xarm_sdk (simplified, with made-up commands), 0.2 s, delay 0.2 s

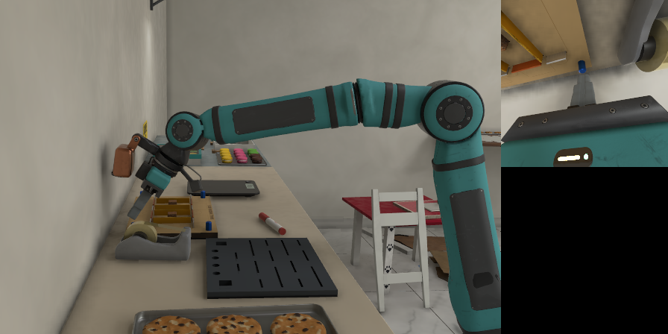R 749 -422 60, 51 -18 -84, 33 94 0, 0. Base. Camera 999 682 404, -43 -88 -20, -90 43 3
arm.set_servo_cartesian([749.4, -421.9, 60.1, 180.0, 33.0, 160.6])
arm.set_gripper_position(0)
base.move(0.0, 0.0, 0.0)

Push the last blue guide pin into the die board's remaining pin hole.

arm.set_servo_cartesian([751.4, -422.9, 45.1, 180.0, 33.0, 160.6])
arm.set_gripper_position(1)
base.move(-0.1, 0.2, 0.0)
